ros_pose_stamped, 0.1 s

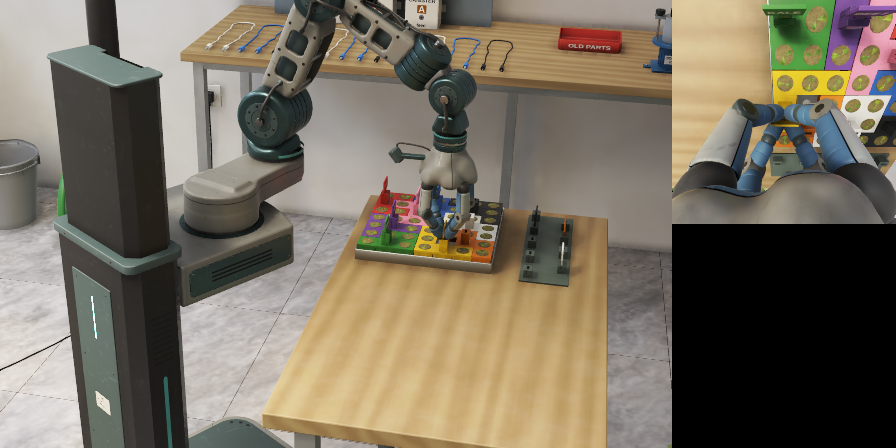R 357 -288 878, 0 0 -100, 98 -18 0, 8, tips 0 -13 158, 13 0 157, 0 14 157, -13 0 158. Base. Camera -1010 -1463 1740, 61 66 -43, 73 -68 1
pose: {position: {x: 0.3565, y: -0.2884, z: 0.8782}, orientation: {x: -0.769, y: -0.639, z: 0.000, w: 0.001}}
gripper: {position: 0.0078}
thumb: {thumb_x: 0.0000, thumb_y: -0.0130, thumb_z: 0.1577}
index: {index_x: 0.0131, index_y: 0.0000, index_z: 0.1574}
middle: {middle_x: 0.0000, middle_y: 0.0138, middle_z: 0.1571}
ring: {ring_x: -0.0133, ring_y: 0.0000, ring_z: 0.1582}
base: {forward: 0.0000, left: 0.0000, turn_left: 0.000}

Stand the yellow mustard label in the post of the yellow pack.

pose: {position: {x: 0.3565, y: -0.2884, z: 0.8842}, orientation: {x: -0.769, y: -0.639, z: 0.000, w: 0.001}}
gripper: {position: 0.0208}
thumb: {thumb_x: 0.0000, thumb_y: -0.0221, thumb_z: 0.1577}
index: {index_x: 0.0221, index_y: 0.0000, index_z: 0.1573}
middle: {middle_x: 0.0000, middle_y: 0.0229, middle_z: 0.1571}
ring: {ring_x: -0.0229, ring_y: 0.0000, ring_z: 0.1577}
